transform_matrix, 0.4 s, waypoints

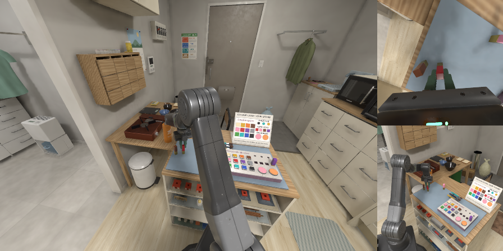R 407 462 77, 0 0 -100, 84 -55 0, 17. Base. Camera -96 55 639, 69 50 -52, 58 -81 0
matrix: 0.550 0.835 0.002 0.407 0.835 -0.550 0.001 0.462 0.002 0.001 -1.000 0.077; gripper: 0.017
base: 0.000 0.000 0.000

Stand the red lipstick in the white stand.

matrix: 0.550 0.835 0.003 0.408 0.835 -0.550 0.002 0.458 0.003 0.001 -1.000 0.089; gripper: 0.000
